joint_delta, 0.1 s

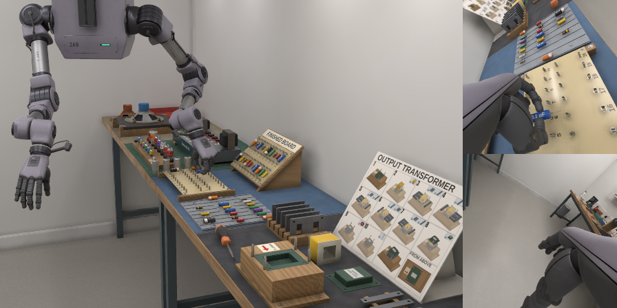R joints 26 -12 61 164 51 -172, 620 -38 901, 0 -1 -100, 100 0 0, 96, tips 15 -12 123, 26 105 124, 5 106 125, -16 106 122, -40 102 103. L joints -46 28 114 -7 -57 69, 182 433 858, -17 -9 -98, -69 -70 19, 1, tips 15 -34 108, 22 -57 109, 5 -44 63, -12 -43 56, -28 -41 51. Torso joints 606. Base. Camera 2275 601 1516, -96 -2 -27, -3 100 1

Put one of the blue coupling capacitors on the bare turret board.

R500500501499500500500 L414535515505566518499t501494498i500506497m500500500r500500500l500501501 B500500500
